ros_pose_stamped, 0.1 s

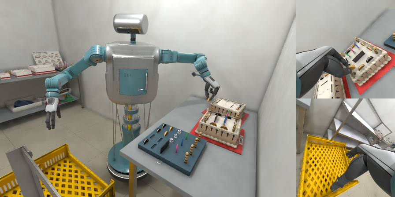R 325 -465 34, 0 0 -100, 100 0 0, 96, tips 15 -12 123, 21 106 124, 4 106 125. L 357 472 173, 0 0 -100, -77 -64 0, 0, tips 15 -37 124, 16 -55 126, 7 -44 64. Base. Camera 1135 -107 506, -90 20 -38, 19 98 5
right_pose: {position: {x: 0.3249, y: -0.4652, z: 0.0344}, orientation: {x: 0.707, y: 0.707, z: 0.000, w: 0.000}}
right_gripper: {position: 0.0960}
right_thumb: {thumb_x: 0.0150, thumb_y: -0.0120, thumb_z: 0.1231}
right_index: {index_x: 0.0212, index_y: 0.1056, index_z: 0.1243}
right_middle: {middle_x: 0.0040, middle_y: 0.1063, middle_z: 0.1253}
left_pose: {position: {x: 0.3570, y: 0.4723, z: 0.1728}, orientation: {x: -0.904, y: 0.427, z: -0.001, w: 0.000}}
left_gripper: {position: 0.0000}
left_thumb: {thumb_x: 0.0152, thumb_y: -0.0366, thumb_z: 0.1243}
left_index: {index_x: 0.0161, index_y: -0.0552, index_z: 0.1256}
left_middle: {middle_x: 0.0066, middle_y: -0.0442, middle_z: 0.0637}
base: {forward: 0.0000, left: 0.0000, turn_left: 0.000}

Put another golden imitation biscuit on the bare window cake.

right_pose: {position: {x: 0.3252, y: -0.4652, z: 0.0341}, orientation: {x: 0.707, y: 0.707, z: 0.000, w: 0.000}}
left_pose: {position: {x: 0.3243, y: 0.5196, z: 0.1729}, orientation: {x: -0.902, y: 0.431, z: 0.003, w: 0.001}}
left_thumb: {thumb_x: 0.0162, thumb_y: -0.0490, thumb_z: 0.1203}
left_index: {index_x: 0.0181, index_y: -0.0426, index_z: 0.1208}
left_middle: {middle_x: 0.0065, middle_y: -0.0442, middle_z: 0.0635}
